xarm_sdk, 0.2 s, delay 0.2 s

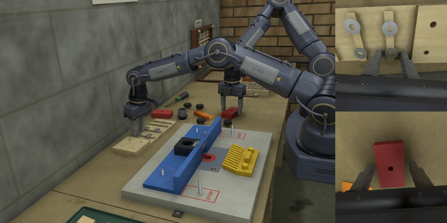R 412 -149 27, 0 0 -100, -96 27 0, 68. L 707 170 28, 13 -2 -99, 18 98 0, 36. Base. Camera 141 1087 503, 40 -85 -35, -91 -40 -6
right.set_servo_cartesian([411.9, -149.4, 27.0, -179.9, -0.1, -106.0])
right.set_gripper_position(524)
left.set_servo_cartesian([706.6, 170.2, 27.7, 179.9, 7.8, 169.4])
left.set_gripper_position(277)
base.move(0.0, 0.0, 0.0)

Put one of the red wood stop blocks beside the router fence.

right.set_servo_cartesian([412.7, -149.7, 19.4, -179.9, -0.1, -106.0])
left.set_servo_cartesian([706.4, 170.4, 27.5, 179.9, 7.9, 169.4])
left.set_gripper_position(0)
